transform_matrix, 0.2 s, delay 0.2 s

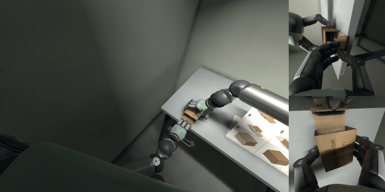R 586 -170 36, 14 28 -95, 40 86 32, 85, tips 0 -54 144, 23 49 146, 0 49 146, -23 49 146. L 495 -125 30, 85 -39 -36, -33 15 -93, 0, tips 0 9 145, 23 -1 142, 0 -7 145, -23 0 141. Base. Camera 125 20 687, 60 18 -78, 28 -96 0
right matrix: -0.906 0.399 0.142 0.586 0.424 0.860 0.285 -0.170 -0.009 0.318 -0.948 0.036; gripper: 0.085; thumb: 0.000 -0.054 0.144; index: 0.023 0.049 0.146; middle: 0.000 0.049 0.146; ring: -0.023 0.049 0.146
left matrix: -0.421 -0.329 0.846 0.495 -0.907 0.146 -0.395 -0.125 0.007 -0.933 -0.359 0.030; gripper: 0.000; thumb: 0.000 0.009 0.145; index: 0.023 -0.001 0.142; middle: 0.000 -0.007 0.145; ring: -0.023 0.000 0.141
base: 0.000 0.000 0.000

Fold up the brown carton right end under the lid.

right matrix: -0.907 0.399 0.138 0.583 0.422 0.859 0.291 -0.169 -0.002 0.322 -0.947 0.029; gripper: 0.071; thumb: 0.000 -0.021 0.141; index: 0.023 0.033 0.146; middle: 0.000 0.032 0.146; ring: -0.023 0.032 0.146
left matrix: -0.421 -0.309 0.853 0.490 -0.907 0.136 -0.398 -0.124 0.008 -0.941 -0.338 0.019; thumb: 0.000 0.008 0.144; index: 0.023 -0.001 0.141; middle: 0.000 -0.006 0.145
